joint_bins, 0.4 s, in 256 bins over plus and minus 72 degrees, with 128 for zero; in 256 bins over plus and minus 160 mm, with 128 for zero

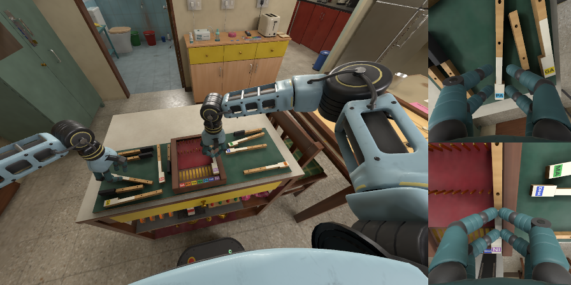R joints 102 27 -115 98 -81 70 -23, 464 -82 892, 0 0 -100, 0 -100 0, 0, tips 19 -10 128, 19 6 127, -19 8 127, -19 -7 127. L joints 84 65 -96 106 -96 79 -160, 454 297 872, 0 0 -100, -93 36 0, 18, tips 19 17 131, 19 -17 131, -19 -17 131, -19 17 131. Torso joints 681. Base. Camera 129 -15 1376, 62 -13 -78, -20 -98 0

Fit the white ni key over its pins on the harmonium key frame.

125 123 129 110 130 131 115 41 128 124 130 128 135 131 128 135 131 128 121 131 128 128 128 128 128 128 128 40 128 128 128 128 128 128 128 128 128 128 128 128 128 128 128 128
